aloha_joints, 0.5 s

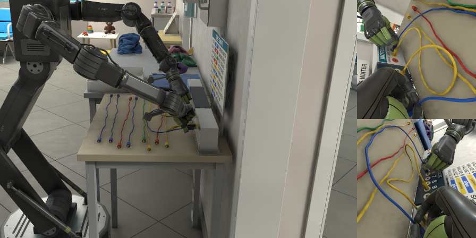R joints 67 43 -96 55 -23 43 50, 601 -243 33, 47 19 -86, -1 98 21, 0, tips 19 36 107, 19 54 108, 7 44 67, -10 42 60, -22 41 55. L joints 92 2 -147 61 34 13 42, 604 -17 34, 45 0 -89, 1 100 0, 0, tips 18 -36 106, 19 -54 109, 7 -44 67, -10 -42 60, -21 -41 54. Torso joints 468. Base. Camera 469 -1667 597, 6 94 -34, 100 -5 3
[1.599, 0.028, -2.570, 1.058, 0.593, 0.225, 0.725, 0.00, 0.018, -0.036, 0.106, 0.019, -0.054, 0.109, 0.007, -0.044, 0.067, -0.010, -0.042, 0.060, -0.021, -0.041, 0.054, 1.163, 0.750, -1.679, 0.957, -0.408, 0.747, 0.880, 0.00, 0.019, 0.036, 0.107, 0.019, 0.054, 0.108, 0.007, 0.044, 0.067, -0.010, 0.042, 0.060, -0.022, 0.041, 0.055, 0.468, 0.000, 0.000, 0.000]

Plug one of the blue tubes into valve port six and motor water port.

[1.590, 0.022, -2.575, 1.021, 0.558, 0.246, 0.764, 0.00, 0.018, -0.041, 0.104, 0.020, -0.049, 0.105, 0.007, -0.045, 0.065, -0.010, -0.042, 0.059, -0.021, -0.041, 0.054, 1.164, 0.728, -1.673, 0.914, -0.405, 0.768, 0.875, 0.00, 0.018, 0.042, 0.104, 0.020, 0.050, 0.106, 0.007, 0.044, 0.065, -0.010, 0.043, 0.057, -0.022, 0.042, 0.052, 0.468, 0.000, 0.000, 0.000]
